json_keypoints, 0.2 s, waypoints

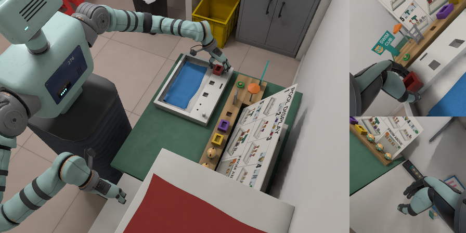R 424 -263 151, 0 0 -100, 100 0 0, 24, tips 12 21 104, 18 58 105, 4 58 105. L 504 435 48, -2 -1 -100, -100 1 2, 50, tips 13 -8 104, 18 -70 106, 3 -71 106. Base. Camera 755 -372 1056, -27 43 -86, 90 44 -6
{"right": {"points": [424.5, -262.7, 271.3, 402.1, -262.8, 151.4, 446.6, -262.7, 151.3], "thumb": [12.4, 20.7, 104.3], "index": [17.7, 57.8, 105.3], "middle": [3.6, 57.7, 105.1]}, "left": {"points": [506.1, 437.0, 168.4, 469.3, 435.7, 48.9, 539.1, 434.8, 47.9], "thumb": [12.9, -8.3, 104.4], "index": [17.9, -70.5, 105.6], "middle": [3.1, -71.0, 105.7]}, "base": [0.0, 0.0, 0.000]}

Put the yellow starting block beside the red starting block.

{"right": {"points": [424.4, -262.9, 271.3, 402.0, -262.9, 151.3, 446.9, -262.8, 151.3], "thumb": [13.0, 19.9, 104.2], "index": [17.5, 57.9, 105.5], "middle": [3.7, 58.0, 105.7]}, "left": {"points": [505.6, 437.1, 180.2, 468.7, 435.9, 60.8, 538.8, 435.0, 59.7], "thumb": [13.0, -8.7, 104.4], "index": [17.8, -70.7, 105.6], "middle": [3.7, -70.7, 105.7]}}
